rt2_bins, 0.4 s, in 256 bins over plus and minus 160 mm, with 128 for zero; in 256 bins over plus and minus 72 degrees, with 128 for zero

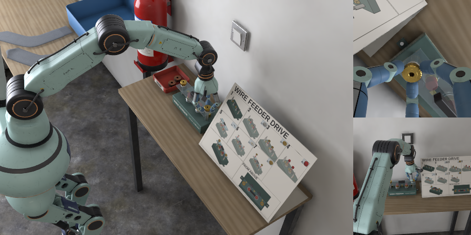R 606 -171 121, 4 -12 -99, -41 90 -12, 26, tips 0 -21 146, 18 10 146, -19 11 146. Base. Camera -75 -1178 1361, 32 60 -73, 88 -47 1

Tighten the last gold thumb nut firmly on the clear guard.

0 128 128 128 129 126 107 222 128 131 127 124 126 127 131 126 127 128 128 128
